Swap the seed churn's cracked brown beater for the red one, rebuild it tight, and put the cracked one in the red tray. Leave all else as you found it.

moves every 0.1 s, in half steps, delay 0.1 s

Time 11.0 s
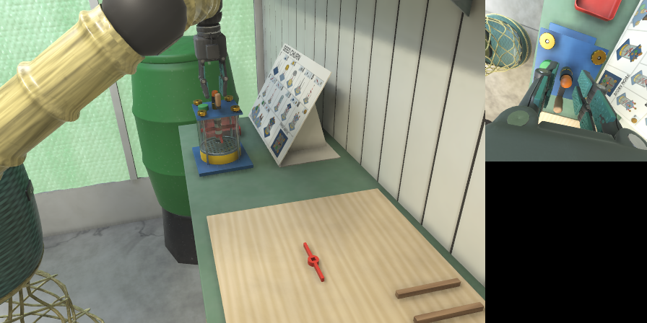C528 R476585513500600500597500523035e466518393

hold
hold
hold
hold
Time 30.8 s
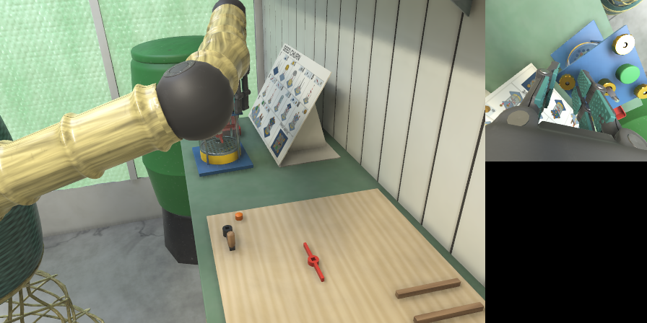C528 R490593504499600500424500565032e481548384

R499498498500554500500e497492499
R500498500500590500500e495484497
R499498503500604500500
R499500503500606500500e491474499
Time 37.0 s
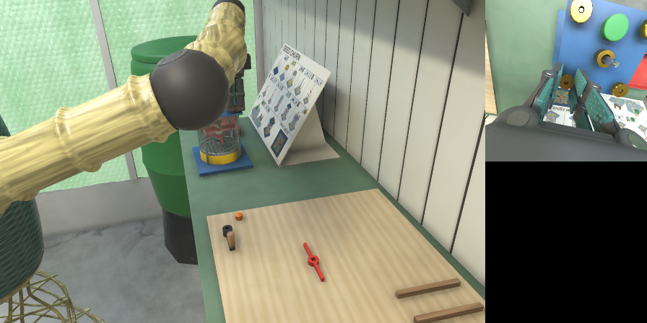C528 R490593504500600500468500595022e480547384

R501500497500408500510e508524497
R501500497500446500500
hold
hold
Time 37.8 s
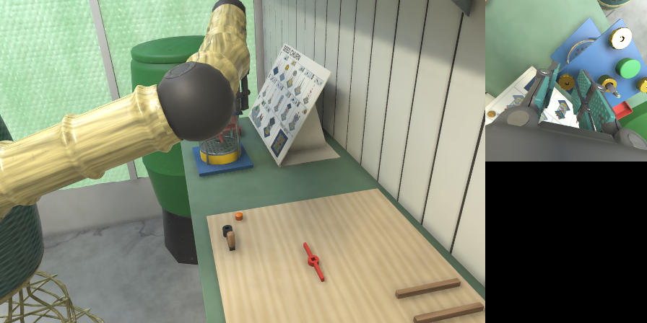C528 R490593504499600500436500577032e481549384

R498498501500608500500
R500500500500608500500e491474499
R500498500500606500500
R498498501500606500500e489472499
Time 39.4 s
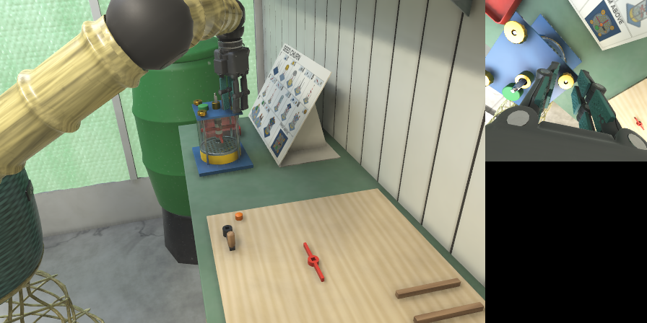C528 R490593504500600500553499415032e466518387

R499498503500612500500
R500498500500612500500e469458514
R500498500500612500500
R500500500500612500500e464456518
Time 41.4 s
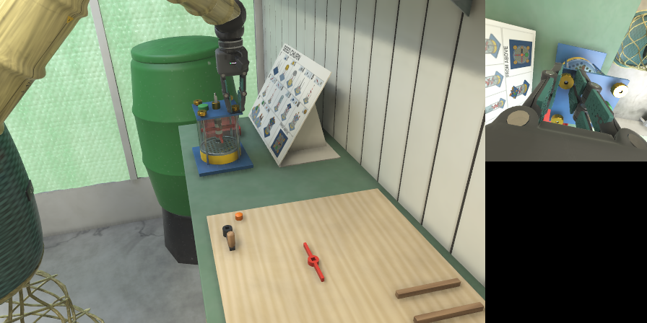C528 R490593504500600500401500487022e448497398

R500500500500406500500e541538472
R500500500500390500500e546546468
R500500500502388499500
R500500500502386499500e544548473
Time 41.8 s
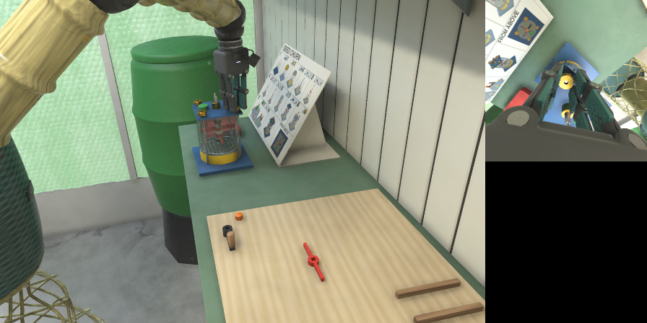C528 R490593504500600499429500430022e454503394

R500500500500388500500e542550475
R500500500500388500500
R500500500501388502500e535548480
R500500500500388500500e536550482
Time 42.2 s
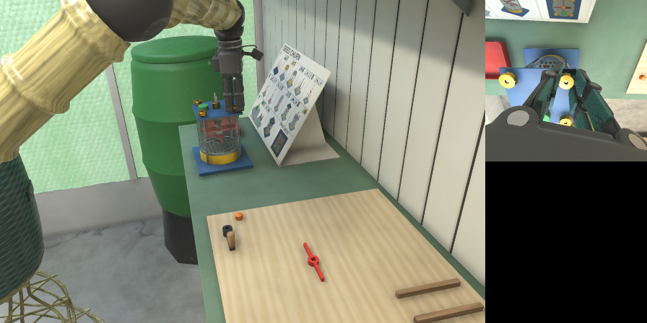C528 R490593504501600499505499400022e462512389

R499500498500388500500
R499500498500390500500e527544487
R500500500500392500500
R499500498500394500500e523542492
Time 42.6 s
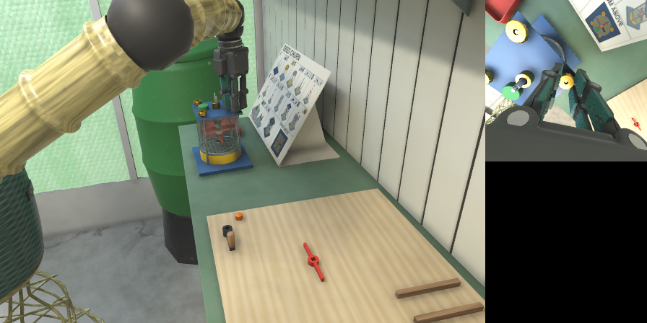C528 R490593504501600500583499444022e470524386

R499500498500394500500
R499500498500392500500e521540493
R499500498500392500500
R499500498500394500500e518536496
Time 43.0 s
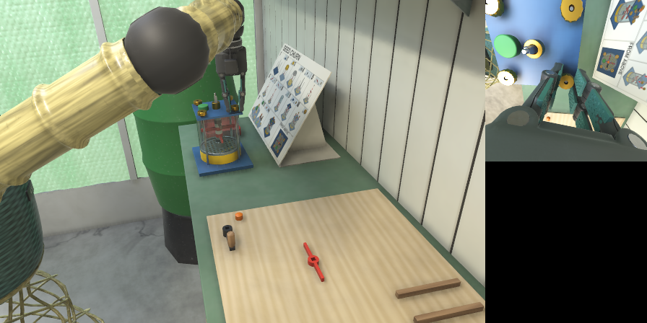C528 R490593504501600500599499511022e473530385

R499500498500394500500e518538498
R501500497500392500500
R501500497500394500500e513532500
R501500497500394500500e515536499
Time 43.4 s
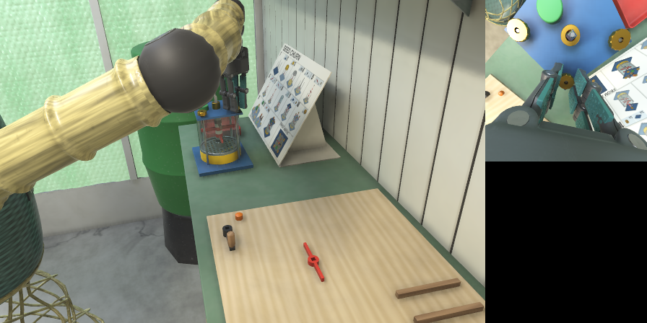C528 R490593504500600500554500584022e477539384

R501500497500392500500
R501500497500392500500e511528501
R501500497500394500500e511532501
R501500497500394500500e509530501
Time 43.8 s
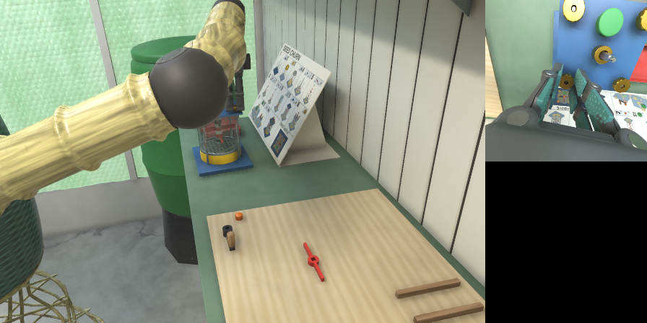C528 R490593504499600500477500597022e480546384

R501500497500394500500
R501500497500406500510e506522500
R501500497502446499500
hold
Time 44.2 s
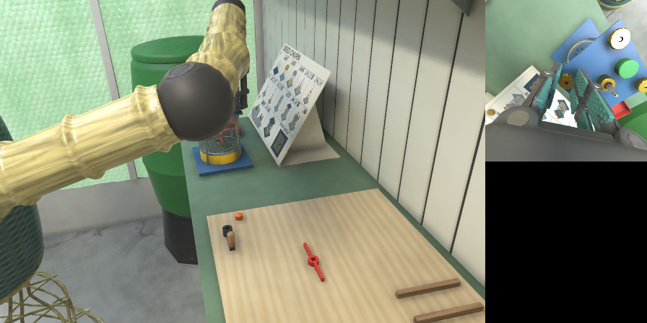C528 R490593504499600500425500567032e481549385

R496500501500498500500
R497500503498512501500
R499500503500554500500e496486501
R500498500500590500500e495480497
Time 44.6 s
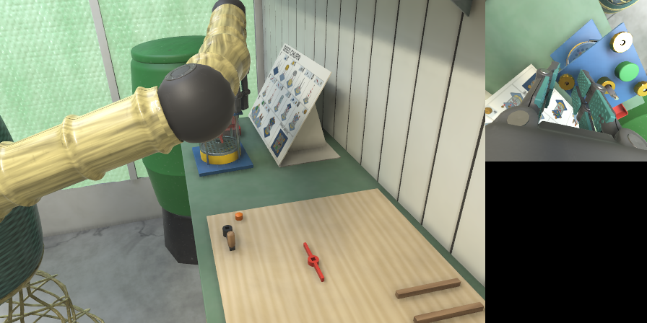C528 R490593504499600500429499571032e481550385

R499498498500604500500e493476498
R498500501500606500500e491474499
R498500501500608500500e491474499
R500498500500608500500
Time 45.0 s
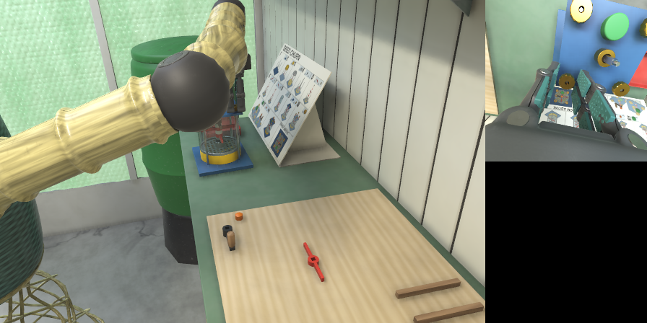C528 R490593504500600500509500600032e479543384

R500498500500606500500e489470499
R500498500500606500500
R501500502500606500500e488472502
R498498501500606500500
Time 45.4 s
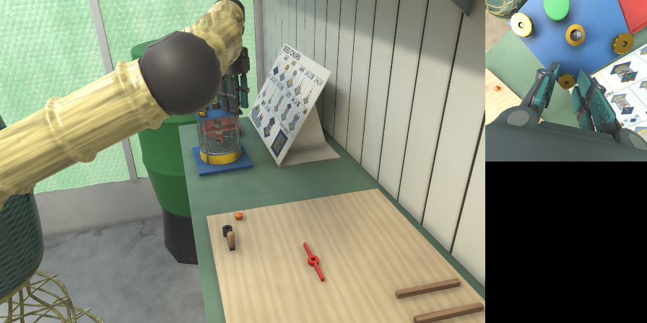C528 R490593504500600500571499571032e477538384

R498500501500608500500e486470502
R500498500500608500500
R500500500501606502500e484468503
R498498501501606502500e482466504
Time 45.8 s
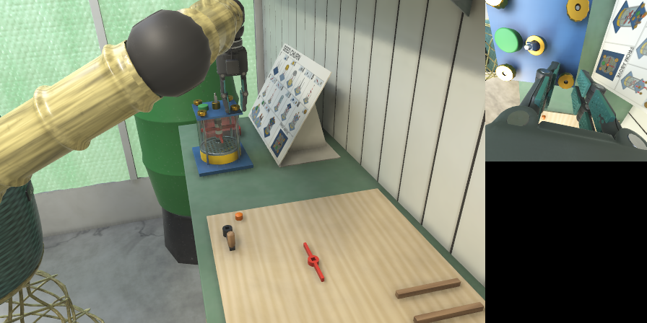C528 R490593504501600500600499498032e474531385

R498498501500606500500e481464506
R500498500500606500500
R500498500500608500500e477462508
R500500500500610500500
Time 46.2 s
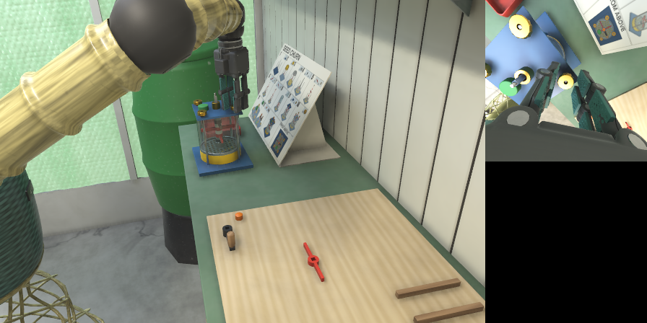C528 R490593504500600500569500427032e469523386

R499500503500612500500e475460513
R498498501500612500500
R498498501500612500500e469458514
R500498500500612500500
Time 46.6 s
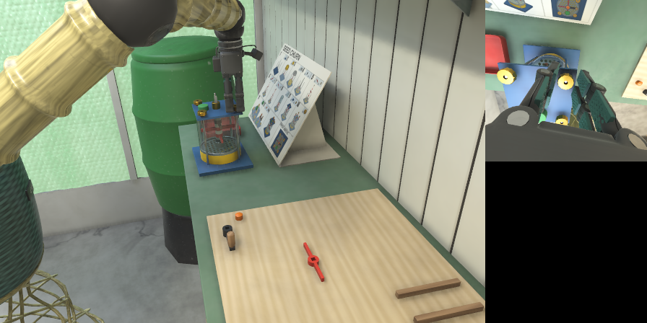C528 R490593504500600500492500400032e464514388

R500500500501612502500e466458518
R498498501500612500500e464458518
R498498501500610500500
R500498500500610500500e454454528
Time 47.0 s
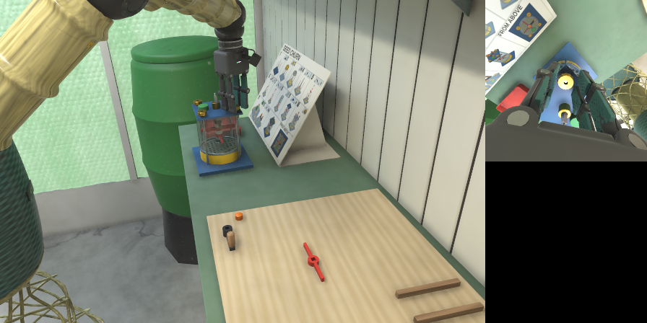C528 R490593504500600499421499439032e456505393

R498498501500590500500
R500500500500548500500
hold
hold
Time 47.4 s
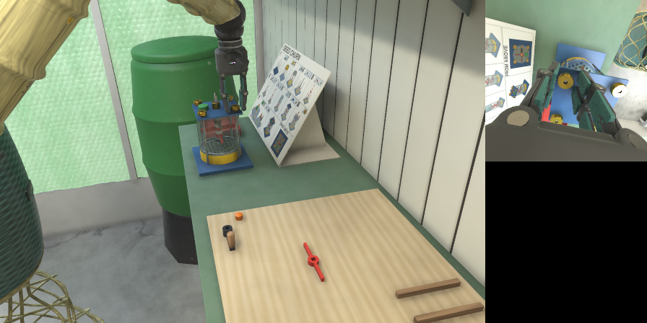C528 R490593504500600500401500487032e448497398

R500500500500500500485
hold
hold
hold
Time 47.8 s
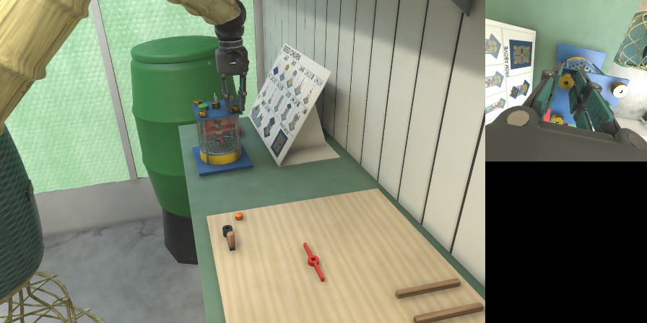C528 R490593504500600500401500487022e448497398

hold
R500498500500500500491
hold
hold
R498498501500452500500e526522483
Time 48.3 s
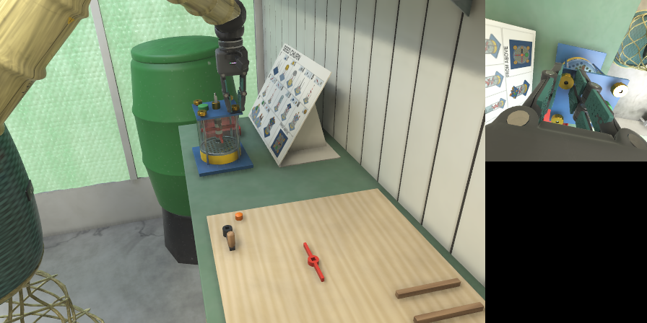C528 R490593504500600500401500487022e448497398

R500498500500406500500
R500498500500388500500e549548469
R500500500502388499500
R500500500502388499500e542548474
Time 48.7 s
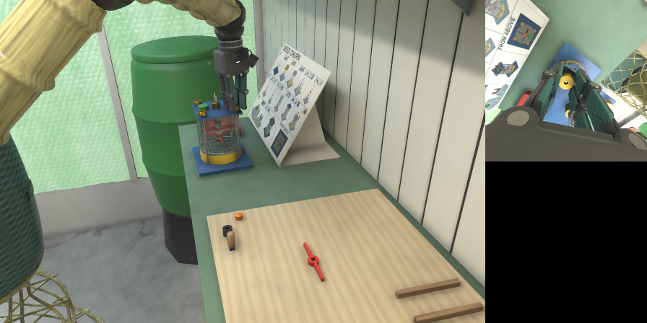C528 R490593504500600499422500437022e455503394

R500500500500388500500e541550476
R500498500500388500500
R500500500500386500500e534546482
R500500500500386500500
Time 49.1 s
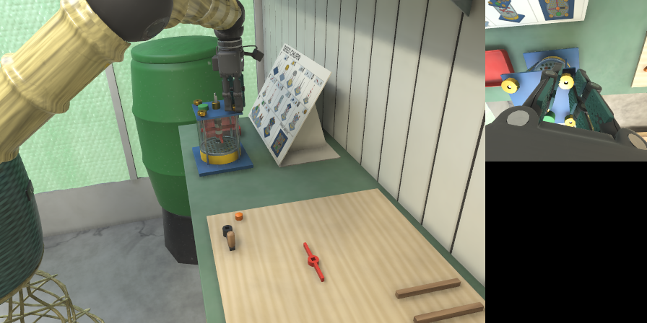C528 R490593504501600499505499400022e465516388

R499500498501388502500e529546486
R499500498500392500500e528546489
R499500498500392500500e527544491
R499500498500392500500e523542492
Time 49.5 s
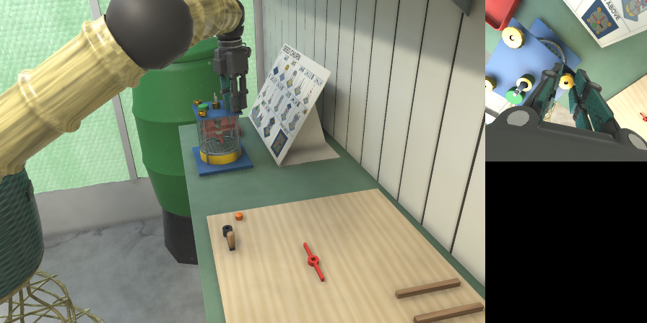C528 R490593504501600500570499429022e469523386

R499500498500394500500
R499500498500394500500e520538496
R499500498500394500500
R501500497500392500500e516534499
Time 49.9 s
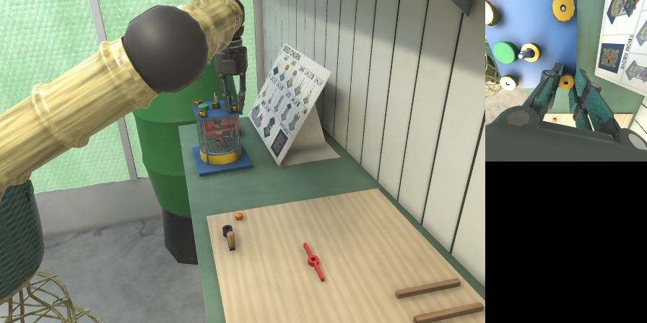C528 R490593504500600500600500500022e474531384

R499500498500392500500e516536499
R501500497500394500500e515536499
R501500497500394500500e513532500
R501500497499394498500e513532500
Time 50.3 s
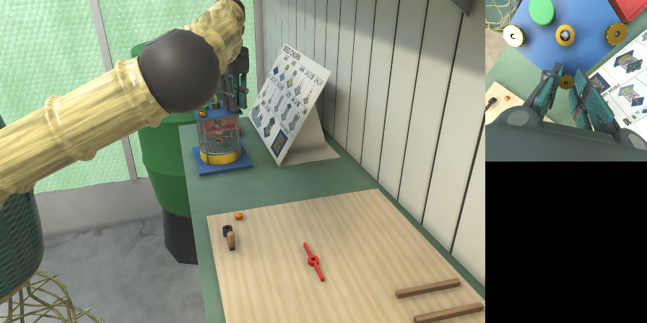C528 R490593504500600500570500572022e477538384

R501500497499394498500
R501500497500392500500e511530501
R501500497500392500500
R501500497500394500500e509528501
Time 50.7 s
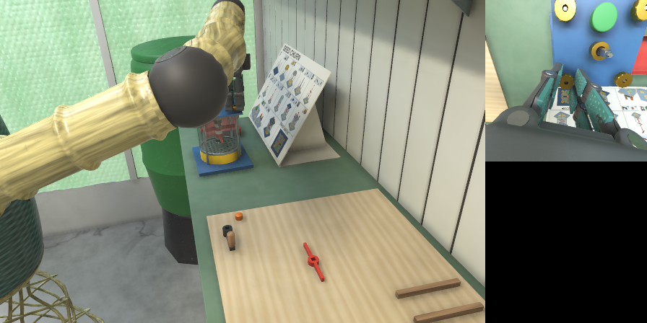C528 R490593504500600500487500599022e480546385

R501500497500394500500
R501500497500406500510e507522502
R501500497502446499500
hold
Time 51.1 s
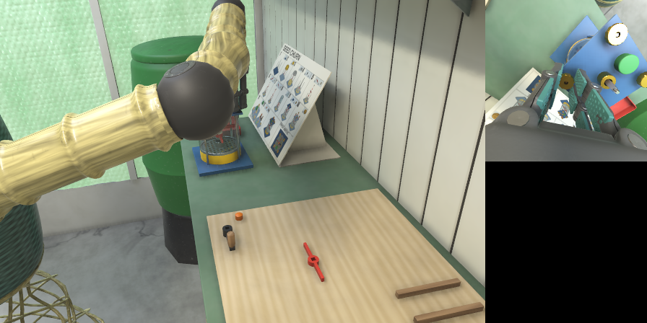C528 R490593504500600500429500570023e481550385

R496498501500498500500
R497500503498512501500
R499500503500552500500e496488501
R500500500500590500500e495482497
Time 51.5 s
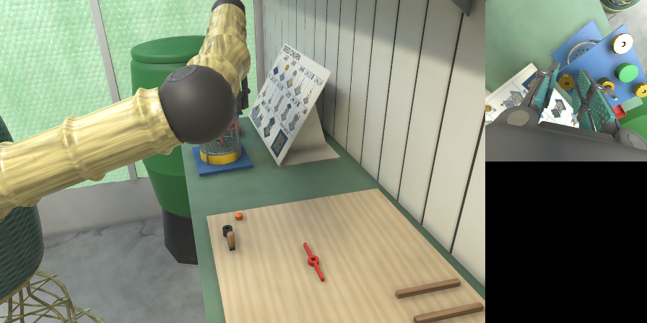C528 R490593504500600500426500567032e481550385

R499498498500606500500e493478498
R498498501500606500500
R498500501500606500500e491474499
R500498500500606500500
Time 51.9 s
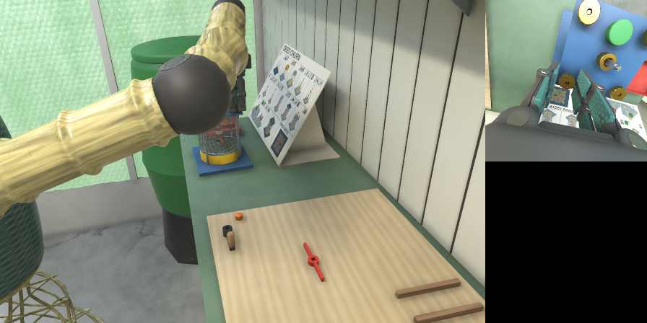C528 R490593504500600500489500599032e479545384

R500500500500606500500e489472499
R498498501500606500500e489472499
R498500501500606500500
R500498500500606500500e487468500
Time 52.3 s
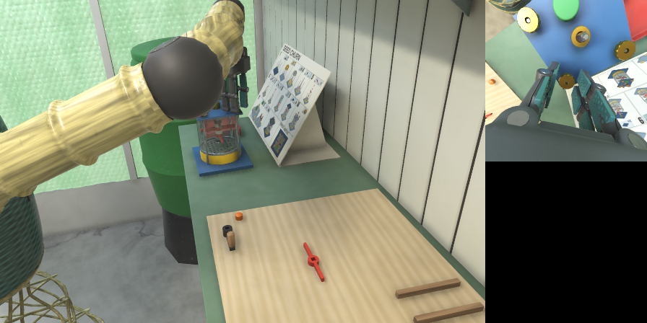C528 R490593504500600500563500578032e477539384

R500498500500608500500
R501498502501608502500e486470502
R500498500500606500500
R498500501500606500500e482468504
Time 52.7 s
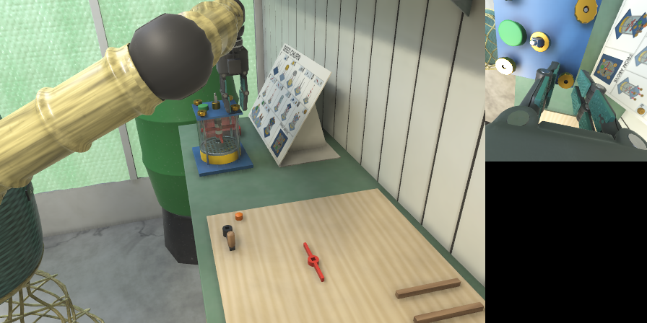C528 R490593504500600500600500509032e474532384

R498498501500606500500
R500500500500606500500e481466506
R500498500500606500500
R498500501500608500500e477462508
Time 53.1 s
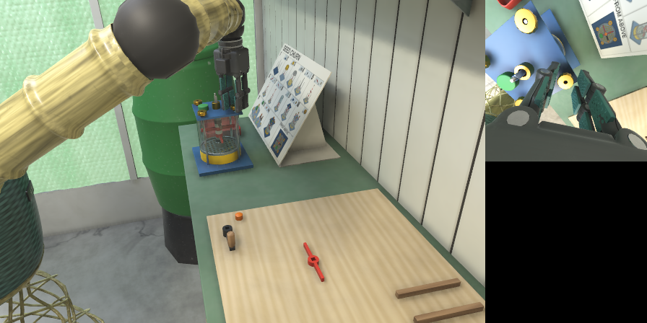C528 R490593504500600500576499435032e470524386

R498498501500612500500e476462510
R498500501500612500500
R500498500500612500500e471458514
R500496500500612500500
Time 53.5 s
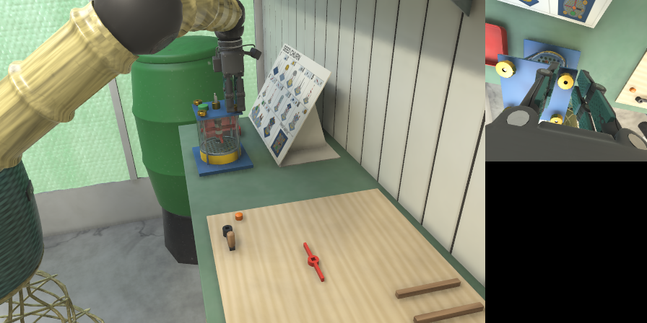C528 R490593504500600499504499400032e464515388

R500500500500612500500e466456518
R498500501500610500500
R498500501500590500485e470466516
R500498500502548499500
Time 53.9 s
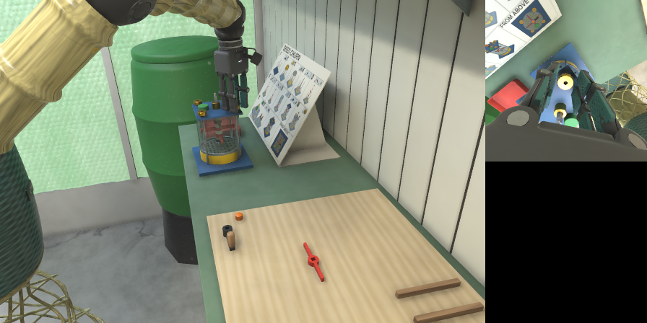C528 R490593504500600499429499430032e457505392

hold
R500498500500500500500
R500498500500478500500
R500498500500434500500e523526486
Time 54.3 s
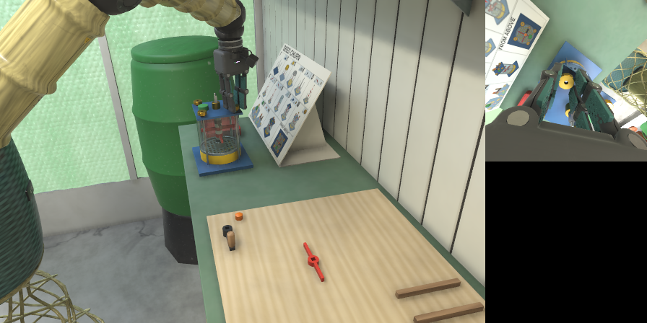C528 R490593504500600500416500446023e455503393

R500498500500402500490e535540480
R499498498500392500500e539546479
R500498500500390500500
R500498500500390500500e534546482
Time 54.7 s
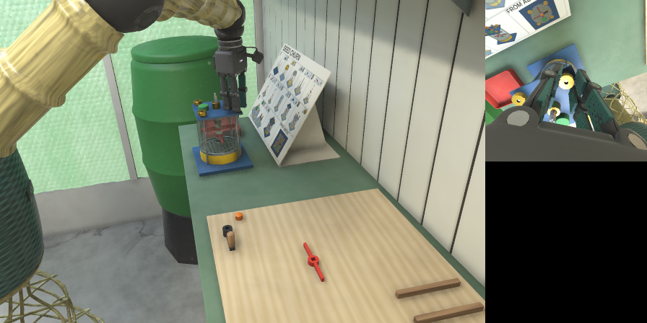C528 R490593504500600500462500407022e461510390

R500498500500390500500
R500498500500390500500e529546486
R500498500500390500500
R500498500500390500500e526544489
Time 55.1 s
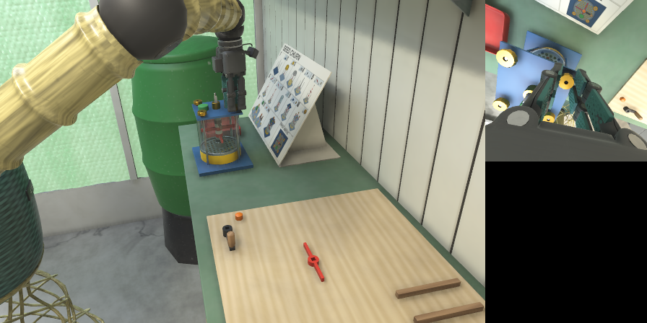C528 R490593504500600500542499409022e467520387

R500498500500390500500
R502498499500390500500e522540491
R500500500502392499500
R500500500500394500500e519540494
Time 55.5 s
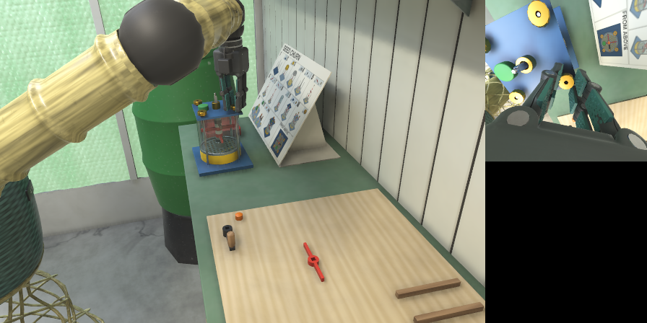C528 R490593504500600500595500469022e472528385

R500500500500394500500
R500500500500394500500e515534495
R500500500500396500500
R499500498500396500500e514534498
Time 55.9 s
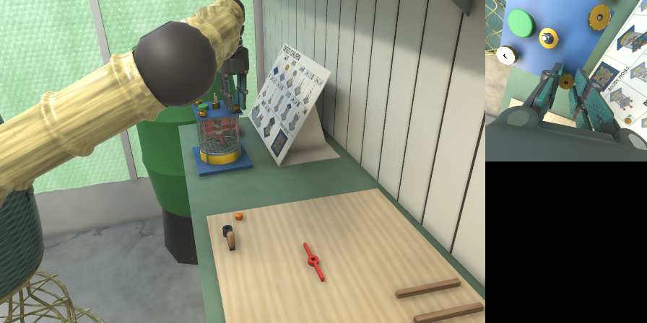C528 R490593504500600500589500546022e476536384

R499500498502396499500
R499500498500396500500e512532498
R499500498500396500500
R499498498500394500500e510528499
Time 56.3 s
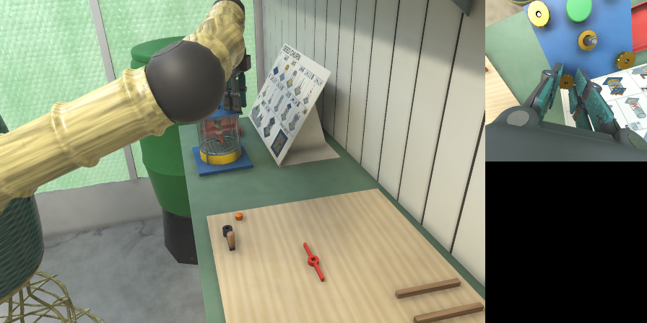C528 R490592504500600500531500595022e479542384

R499496498500392500500
R500498500500394500500e508526504
R499496498500396500500e508526504
R499498498500428500500
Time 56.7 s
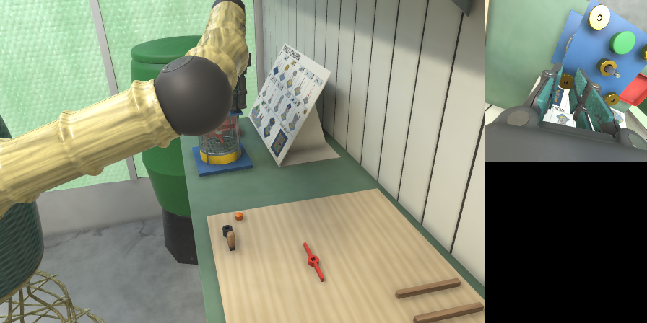C528 R490592504500600500454499589022e480548384

hold
hold
hold
R499482498
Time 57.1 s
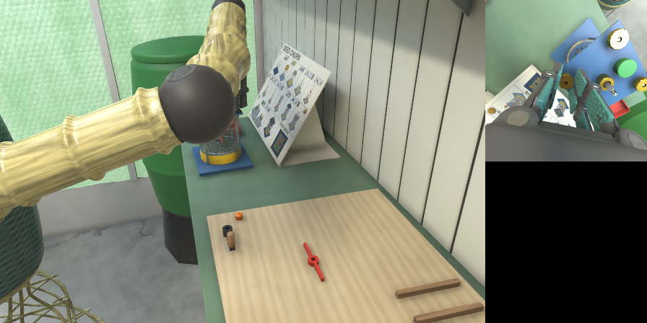C528 R490592504499600501429499570022e481550385

R499462498e495484504
R501444489499504498500e493476498
R504442480499510498500e491472486
R512458452500536500500e493474458
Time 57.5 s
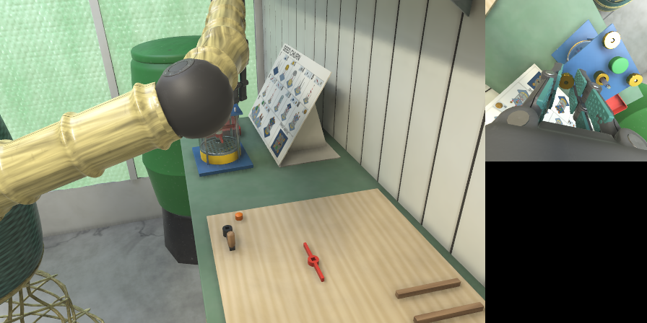C528 R490585503500600500429500571022e480547384

R517480425501564502500e494478430
R522502406501580502500e495488409
R524514399498586501500e493496403
R521532405498590501500e492504406
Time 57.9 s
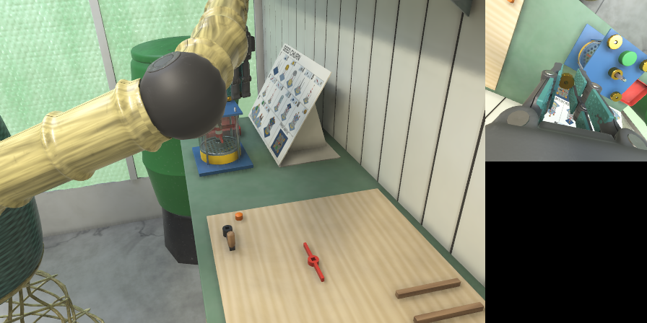C528 R494580489500600501463499593022e479543370

R521548411498590501500e490508413
R521560417501588502500e489514417
R520566420501590502500e488518420
R518568420500590500500e488518424
